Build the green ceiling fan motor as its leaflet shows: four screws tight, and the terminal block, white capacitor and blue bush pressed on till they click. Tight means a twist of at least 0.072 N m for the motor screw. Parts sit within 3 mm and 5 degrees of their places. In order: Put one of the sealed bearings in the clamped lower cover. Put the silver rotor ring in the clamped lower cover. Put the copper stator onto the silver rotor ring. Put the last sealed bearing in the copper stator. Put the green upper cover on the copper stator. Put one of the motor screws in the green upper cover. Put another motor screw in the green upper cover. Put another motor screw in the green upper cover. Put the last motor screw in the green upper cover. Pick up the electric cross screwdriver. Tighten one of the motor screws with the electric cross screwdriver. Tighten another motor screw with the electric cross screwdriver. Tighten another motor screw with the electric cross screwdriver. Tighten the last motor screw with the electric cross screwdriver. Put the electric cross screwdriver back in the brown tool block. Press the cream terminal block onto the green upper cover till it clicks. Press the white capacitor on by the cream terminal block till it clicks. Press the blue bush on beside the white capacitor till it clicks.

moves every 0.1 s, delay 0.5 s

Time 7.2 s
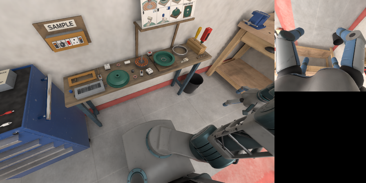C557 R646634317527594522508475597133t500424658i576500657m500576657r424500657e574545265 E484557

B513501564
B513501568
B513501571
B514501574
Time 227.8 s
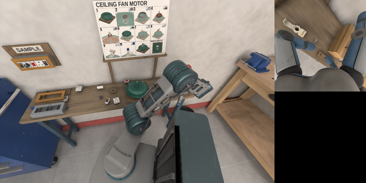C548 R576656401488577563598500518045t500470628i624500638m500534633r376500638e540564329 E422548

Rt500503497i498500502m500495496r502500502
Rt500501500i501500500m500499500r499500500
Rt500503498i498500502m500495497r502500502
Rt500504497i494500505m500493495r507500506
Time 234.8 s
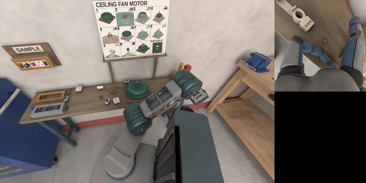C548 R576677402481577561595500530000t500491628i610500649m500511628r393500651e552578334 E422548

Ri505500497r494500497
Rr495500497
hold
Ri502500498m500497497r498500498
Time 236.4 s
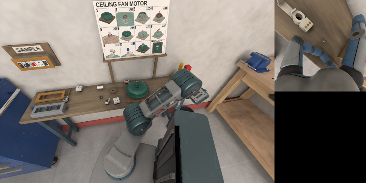C548 R576676402481577561595500530000t500491628i616500644m500511628r384500644e551577333 E422548

R495474499501496497500
R493475499502491494500
R492479499504485490500
R490485498505481487500
R489487498506477485500
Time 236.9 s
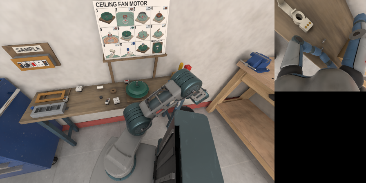C548 R576674402481577561595500530000t500491628i618500643m500511628r382500643e550576333 E422548

R488487499506475484500
R487487498506474483500
R486487498506474483500
R486487498506474483500
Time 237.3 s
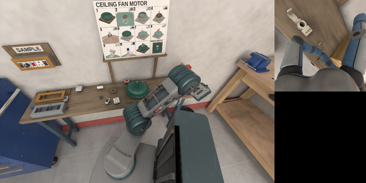C548 R574664402480576561591491541000t500491628i618500643m500511628r382500643e546570331 E422548

R487487499506474483500
R486489498507474483500
R484491498508474483500
R483493497508474484500e493491497
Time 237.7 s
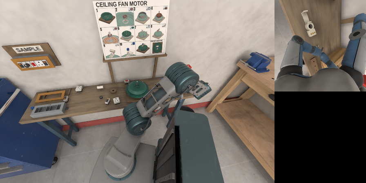C548 R569659401477576561567467567000t500491628i618500643m500511628r382500643e542567330 E422548

R482495497508474484500
R483495497508474484500
R482495498508474484500
R482495498508474484500
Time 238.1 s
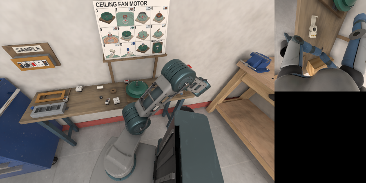C548 R563654401473577558527448581000t500491628i618500643m500511628r382500643e538563330 E422548

R482494497508474484500
R482494497509474484500
R482495497509474484500
R482496497508474484500
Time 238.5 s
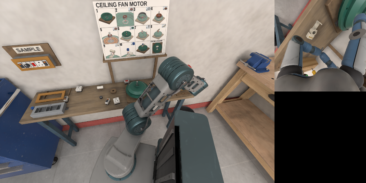C548 R555652399470577557483437576000t500491628i618500643m500511628r382500643e534560329 E422548

R481496498508474484500
R480498499509474485500
R480501499510474486500
R480503499511474486500
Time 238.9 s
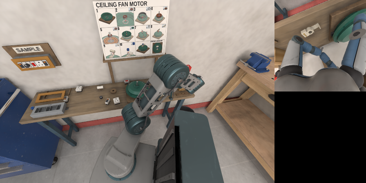C548 R548649398467577555443438553000t500491628i618500643m500511628r382500643e529558328 E422548

R479504499511474485500
R478503499511474485500
R478503499510474485500
R480503498510475486500
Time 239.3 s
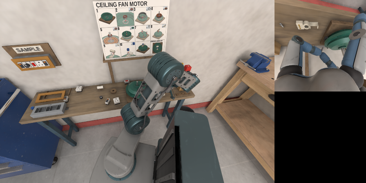C548 R540648397465578552416450519000t500491628i618500643m500511628r382500643e524555328 E422548

R481503499509476487500
R482504499508479489500
R484505500507483490500
R486511502505488493500
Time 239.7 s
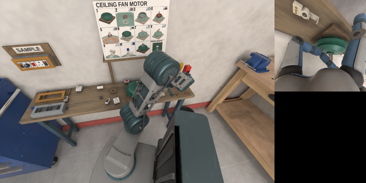C548 R531649397462578550407469478000t500491628i618500643m500511628r382500643e520554328 E422548

R487517503502494497500
R491517503500498499500
R495512502
R497505501
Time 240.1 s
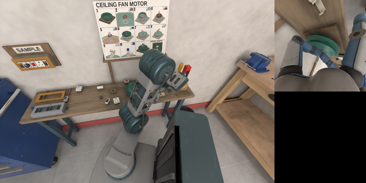C548 R523651396460578548417492445000t500491628i618500643m500511628r382500643e517553328 E422548

hold
hold
hold
hold
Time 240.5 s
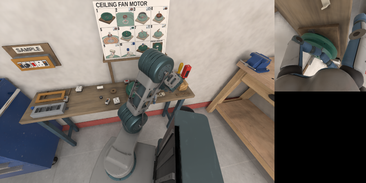C548 R518657397460579546424499435000t500491628i618500643m500511628r382500643e517554331 E422548

R500500500501500500500
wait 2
R500502500
R500504500
R500504500
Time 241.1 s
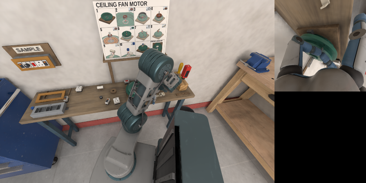C548 R517658398460579546424499435000t500491628i618500643m500511628r382500643e517554332 E422548

R500503500
R500503500
R500503500
R500502500
